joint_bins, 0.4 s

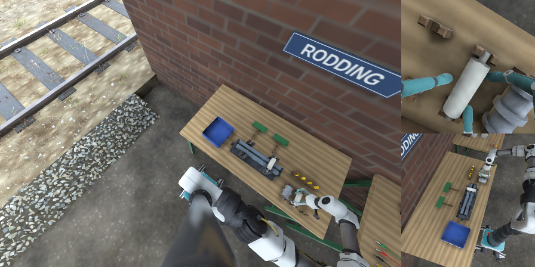R joints 52 91 -80 87 -88 58 87, 376 -583 34, 5 0 -100, 2 100 0, 61, tips 0 -35 200, 34 19 199, -31 18 199. Torso joints 470. Base. Camera 20 20 1119, 29 23 -93, 61 -79 -1

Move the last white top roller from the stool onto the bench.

138 139 146 145 126 155 136 85 128 128 128 127 127 128 128 128 128 128 128 128 128
